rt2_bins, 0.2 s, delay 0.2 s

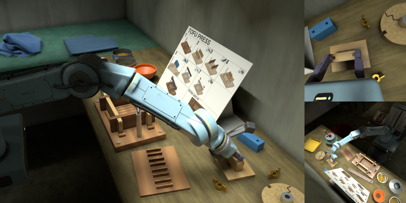R 792 -363 70, 71 -11 -69, -15 -99 0, 63. Camera 310 -851 669, 32 78 -54, 92 -38 0

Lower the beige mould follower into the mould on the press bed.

0 128 128 140 128 128 128 66
